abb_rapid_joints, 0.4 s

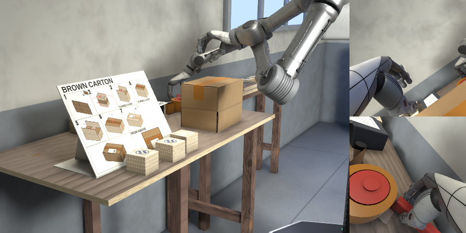R joints 44 43 -57 54 73 -30 -6, 756 -412 34, 0 0 -100, 95 32 0, 17, tips 15 31 135, 27 66 134, 7 64 135, -10 60 131. L joints 25 25 -60 127 -24 -66 58, 543 -23 308, 55 -26 -80, -73 33 -60, 40, tips 14 -23 134, 25 -79 135, 6 -78 135, -11 -80 131. Torso joints 843. Base. Camera 287 1773 485, 21 -95 -24, -98 -21 0
T_ROB_R: MoveAbsJ [43.5,43.4,-57.5,53.8,73.1,-29.6,-5.8], vmax, fine, tool0;
T_ROB_R: g_MoveTo 17.5;
T_ROB_R: Set_thumb [15.3,31.2,134.6];
T_ROB_R: Set_index [26.7,65.9,134.3];
T_ROB_R: Set_middle [6.5,63.9,135.4];
T_ROB_R: Set_ring [-10.5,60.4,130.6];
T_ROB_L: MoveAbsJ [25.3,25.2,-59.8,126.9,-23.6,-66.2,57.9], vmax, fine, tool0;
T_ROB_L: g_MoveTo 39.7;
T_ROB_L: Set_thumb [14.0,-22.6,134.0];
T_ROB_L: Set_index [25.0,-78.7,135.3];
T_ROB_L: Set_middle [6.2,-78.3,135.1];
T_ROB_L: Set_ring [-11.1,-79.7,130.8];
Set_torso [842.6];
Set_base [0.0,0.0,0.0];

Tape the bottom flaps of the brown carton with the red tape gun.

T_ROB_R: MoveAbsJ [43.4,43.5,-57.5,53.9,72.9,-29.5,-5.8], vmax, fine, tool0;
T_ROB_R: g_MoveTo 29.0;
T_ROB_R: Set_thumb [14.5,24.8,134.3];
T_ROB_R: Set_index [26.9,73.8,134.7];
T_ROB_R: Set_middle [6.6,71.9,135.7];
T_ROB_R: Set_ring [-10.5,69.1,130.9];
T_ROB_L: g_MoveTo 39.8;
T_ROB_L: Set_thumb [13.8,-22.1,133.9];
T_ROB_L: Set_index [25.1,-78.9,135.0];
T_ROB_L: Set_middle [6.2,-78.4,135.2];
Set_base [0.0,0.1,0.0];
